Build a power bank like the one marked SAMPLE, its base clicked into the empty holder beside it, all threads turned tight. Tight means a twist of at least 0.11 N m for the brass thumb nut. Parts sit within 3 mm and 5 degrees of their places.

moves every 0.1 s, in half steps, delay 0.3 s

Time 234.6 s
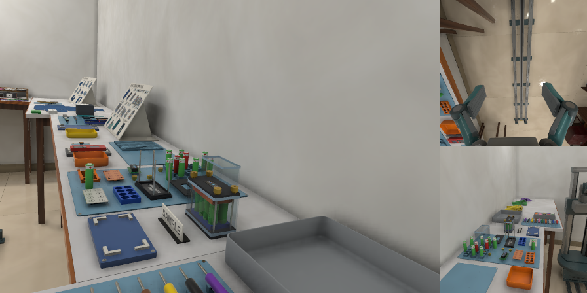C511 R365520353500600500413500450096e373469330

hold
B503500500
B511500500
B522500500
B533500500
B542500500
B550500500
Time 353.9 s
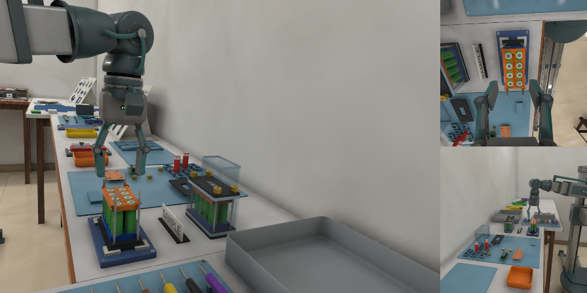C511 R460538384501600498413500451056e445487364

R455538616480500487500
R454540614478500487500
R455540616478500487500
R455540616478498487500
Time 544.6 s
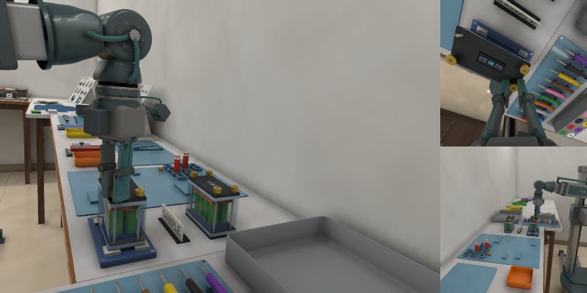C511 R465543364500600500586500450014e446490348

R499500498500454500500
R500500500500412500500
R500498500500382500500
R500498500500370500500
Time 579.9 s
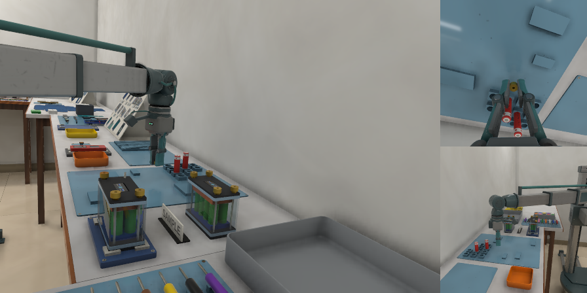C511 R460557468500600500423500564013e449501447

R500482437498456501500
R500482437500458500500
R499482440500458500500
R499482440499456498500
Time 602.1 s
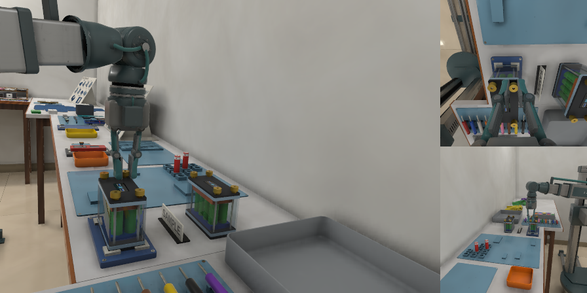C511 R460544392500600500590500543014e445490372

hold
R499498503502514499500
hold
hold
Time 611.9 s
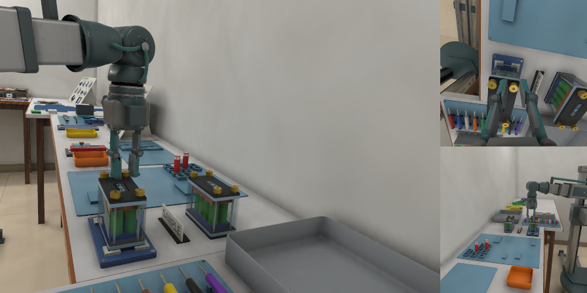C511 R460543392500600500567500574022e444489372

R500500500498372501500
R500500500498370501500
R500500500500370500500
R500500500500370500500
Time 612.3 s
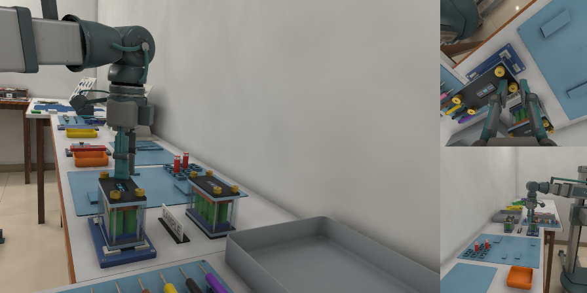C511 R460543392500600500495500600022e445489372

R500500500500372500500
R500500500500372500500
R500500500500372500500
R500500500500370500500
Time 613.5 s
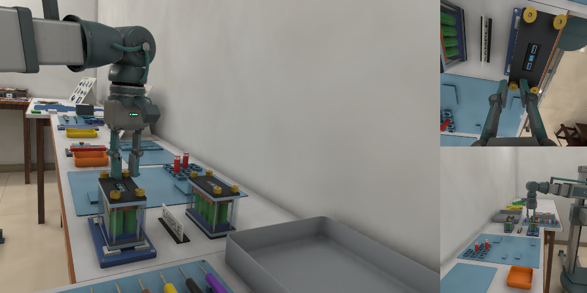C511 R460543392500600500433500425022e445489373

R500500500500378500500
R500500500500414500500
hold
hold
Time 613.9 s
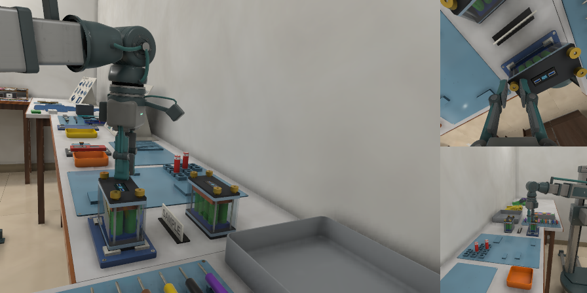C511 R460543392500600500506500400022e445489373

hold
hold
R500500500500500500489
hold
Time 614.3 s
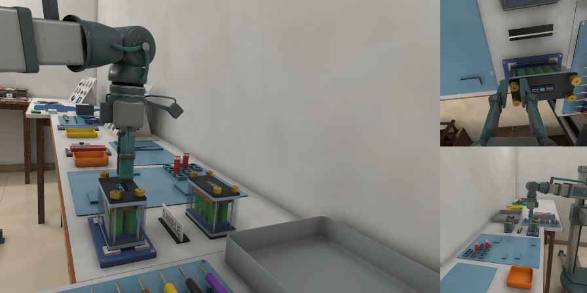C511 R460543392500600500542500409022e445489373

hold
hold
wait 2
R498500501500508500500
R498500501500546500496
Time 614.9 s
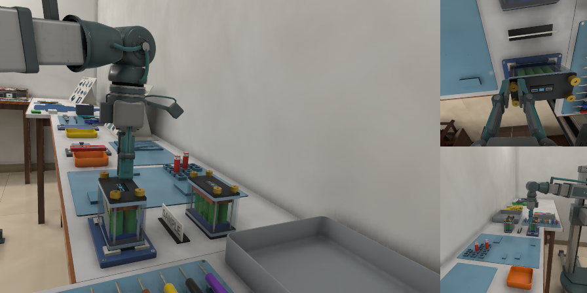C511 R460543392500600500543500409014e445489373

R498500501502590499500
R498500501502622499500
R498500501500634500500
R498500501501636502500
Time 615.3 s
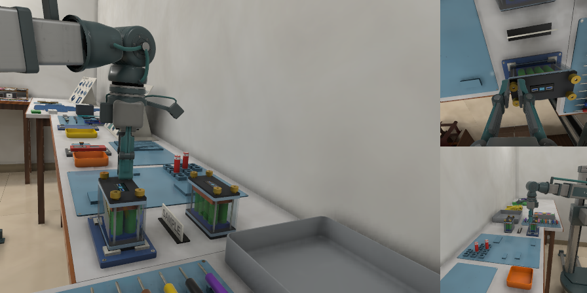C511 R460543392500600499535499406014e445489373

R498500501501638502500
R498500501500638500500
R498500501500638500500
R498500501500638500500
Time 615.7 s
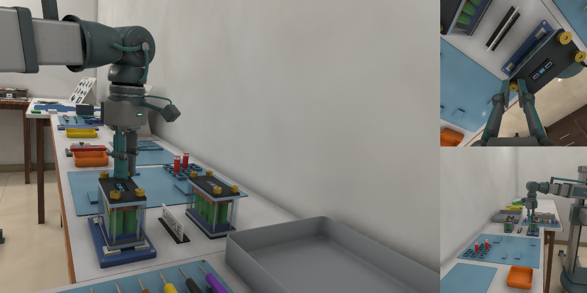C511 R460543392500600500461500408014e445489373

R498500501500638500500
R498500501500638500500
R498500501500638500500
R498500501500636500500
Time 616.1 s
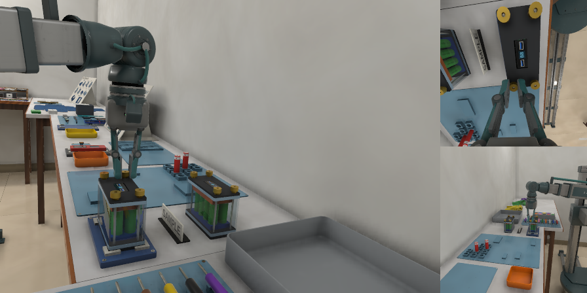C511 R460543392500600500406500467014e445489373

R498500501502636499500
R498500501502638499500
R498500501502638499500
R498500501501638502500
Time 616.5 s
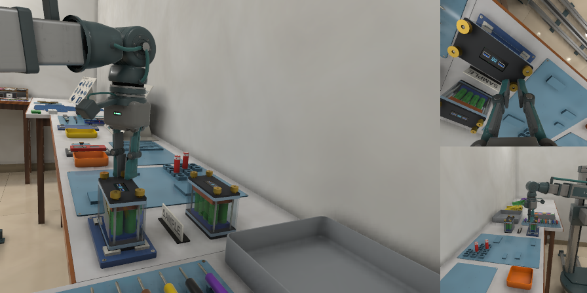C511 R460543392500600499412500547014e445489373

R498500501501638502500
R498500501501638502500
R498500501500638500500
R498500501500638500500
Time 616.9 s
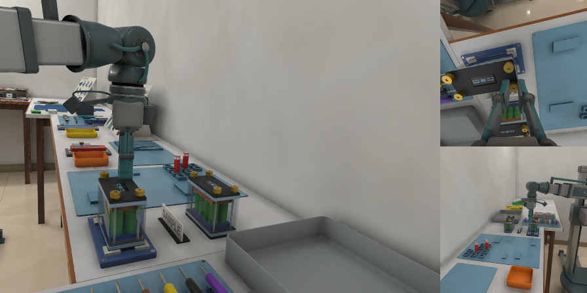C511 R460544392500600500485500599014e445490372

R498500501500638500500
R498500501500638500500
R498500501500638500500
R500500500500638500500
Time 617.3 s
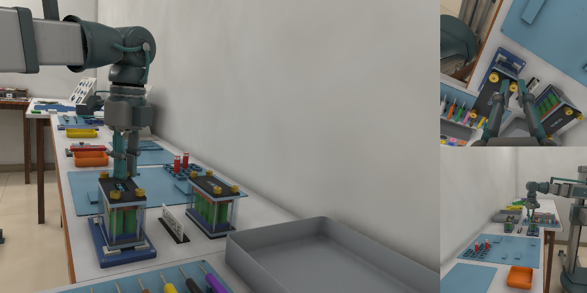C511 R460544392500600500555500584014e445490373

R499500498500630500500
R497498499500590500504
R498498501500546500500
hold
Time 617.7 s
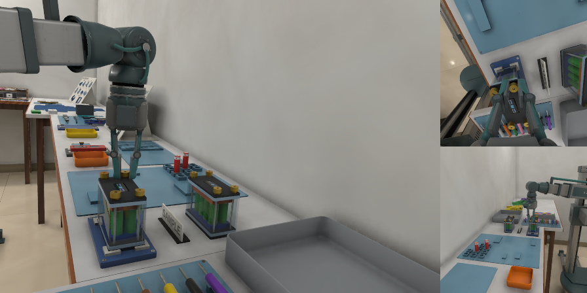C511 R460544392500600500599500515015e445490373

hold
hold
hold
hold
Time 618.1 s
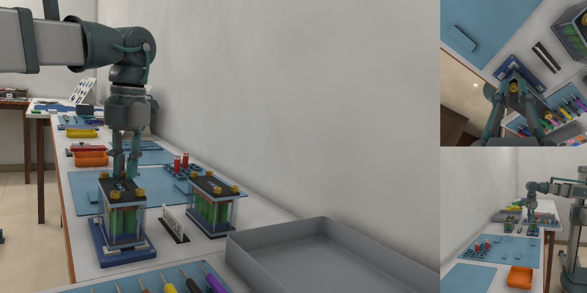C511 R460544392500600500597500476014e445490373

R497498499500500500510
R497498499500500500507
hold
hold
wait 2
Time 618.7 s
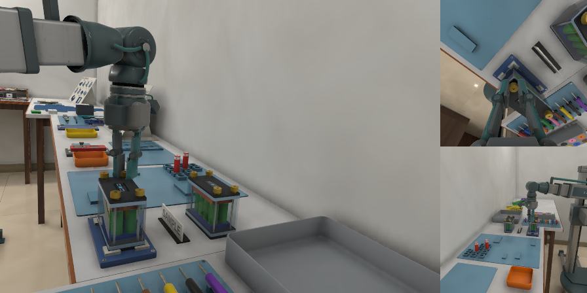C511 R460544392500600500597500475017e445490373

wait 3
R500500500500494500500
R500500500500466500500
R500500500500434500500
R500500500500412500500
R500500500500402500500
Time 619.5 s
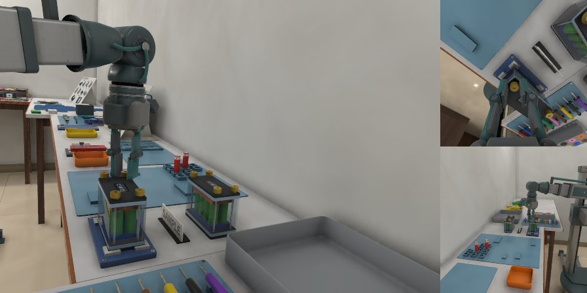C511 R460543392500600500597500478021e445489373

R500500500500400500500
R500500500500406500500
R500500500500434500500
hold
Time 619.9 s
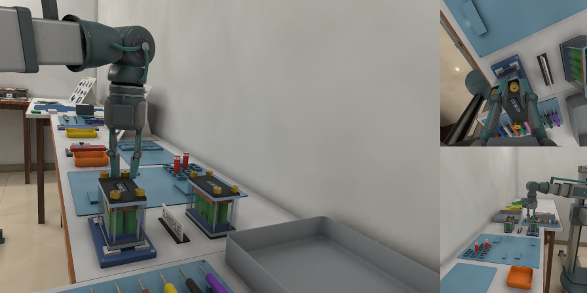C511 R460543392500600500598500522021e444489373

hold
hold
hold
R500500500500500500490
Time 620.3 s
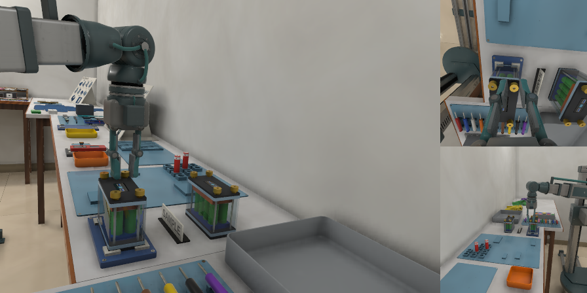C511 R460543392500600500579500561021e444489372

hold
hold
hold
hold
hold
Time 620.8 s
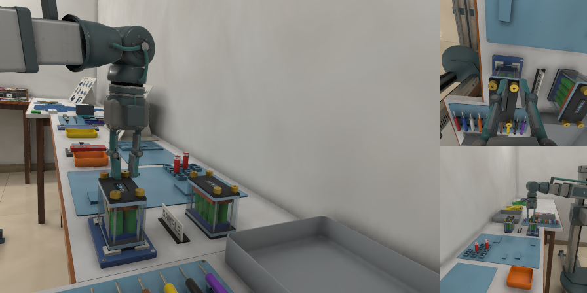C511 R460543392500600500579500562018e444489372

R500500500500524500496
R500500500500568500505
R500500500500608500500
R500500500500628500500
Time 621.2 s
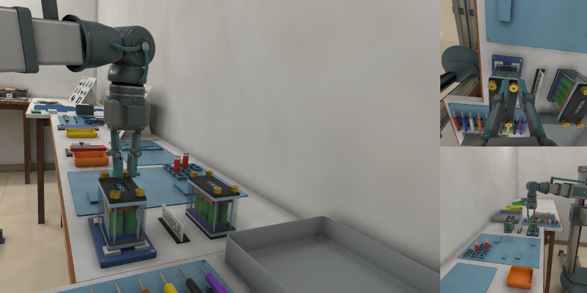C511 R460543392500600500579500561014e444489373

R499500498500608500500
R499500498500566500500
hold
hold
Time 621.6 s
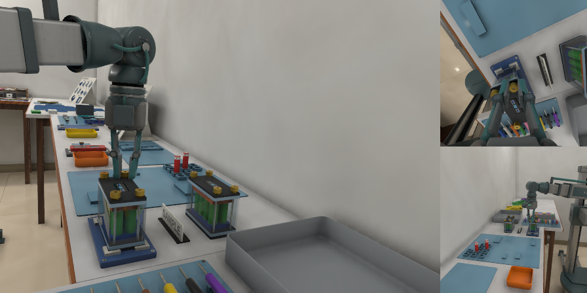C511 R460544392500600500600500505014e445490373

hold
hold
R498500501500500500512
hold
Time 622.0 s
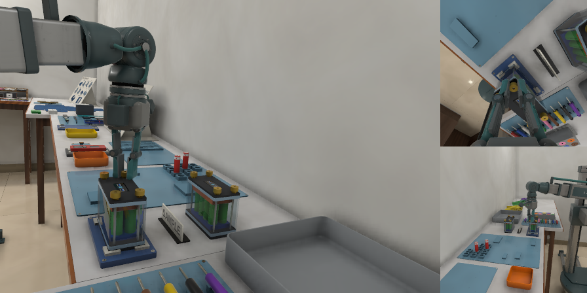C511 R460544392500600500599500486014e445490373

hold
hold
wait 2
R500486500
R500462500
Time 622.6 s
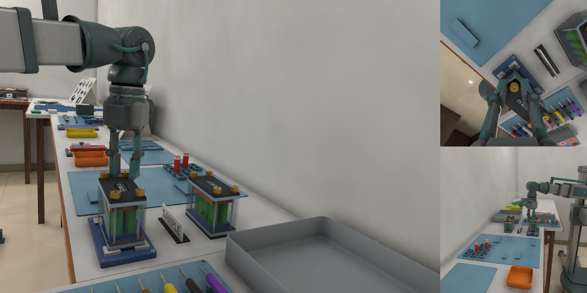C511 R460544392500600500599500486026e444490373

R496434497
R487414493
R475404486
R465406479
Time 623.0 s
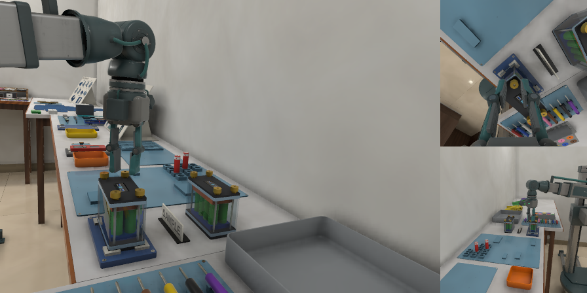C511 R460540392500600500599500486026e444488373

R462418477
R465436479
R474456484
R485478492
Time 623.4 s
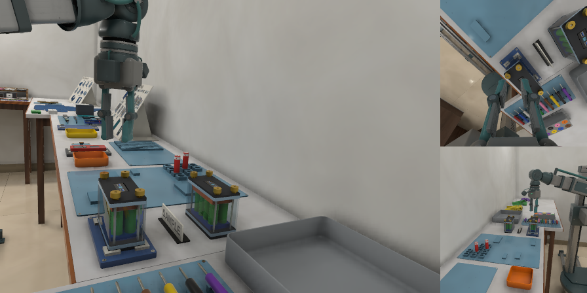C511 R455523390500600500599500486026e441474371

R494492496
hold
hold
hold
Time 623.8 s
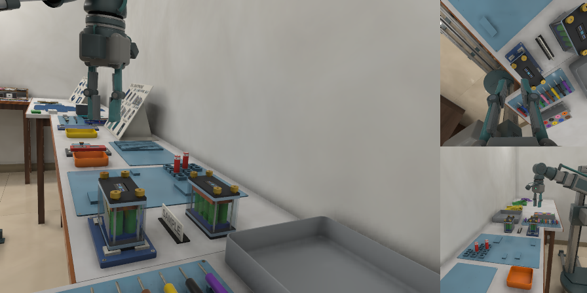C511 R451516387500600500599500486026e437467368

hold
hold
hold
hold
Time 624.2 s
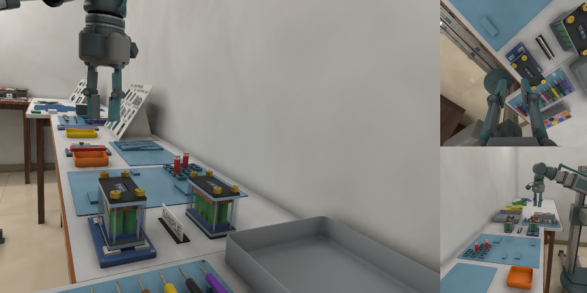C511 R451516387500600500599500486026e437467368

hold
hold
hold
hold
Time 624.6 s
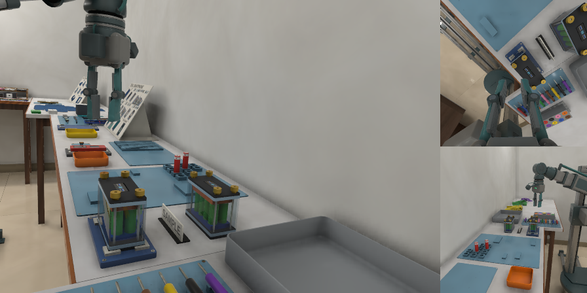C511 R451516387500600500599500486026e437467368

done
